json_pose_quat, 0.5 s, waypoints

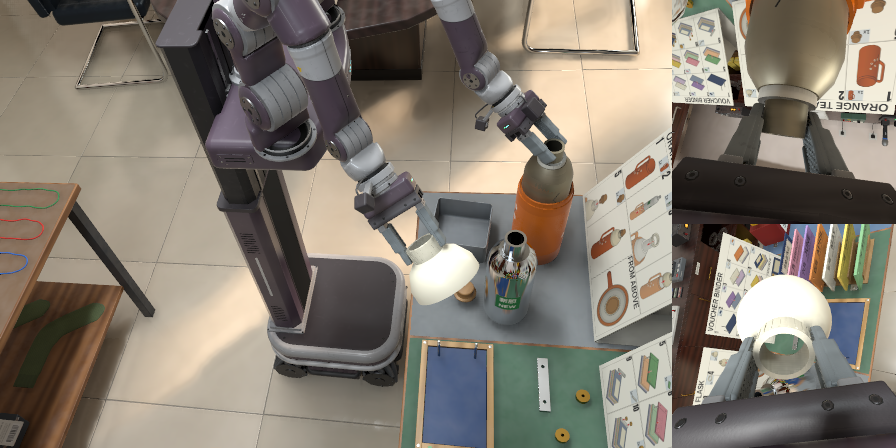R 354 -429 459, 57 -47 -68, -82 -33 -46, 55. L 592 -89 347, 70 -36 -62, 46 89 0, 42. Base. Camera 423 -1042 1344, -20 58 -79, 98 16 -13
{"right": {"position": [0.354, -0.429, 0.459], "rotation": [0.002, 0.711, -0.578, 0.400], "gripper": 0.055}, "left": {"position": [0.592, -0.089, 0.347], "rotation": [0.425, 0.214, 0.873, -0.103], "gripper": 0.042}, "base": [0.000, 0.000, 0.000]}

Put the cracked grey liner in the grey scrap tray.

{"right": {"rotation": [0.002, 0.711, -0.578, 0.401], "gripper": 0.040}, "left": {"position": [0.583, -0.089, 0.539], "rotation": [0.426, 0.217, 0.872, -0.105], "gripper": 0.036}}
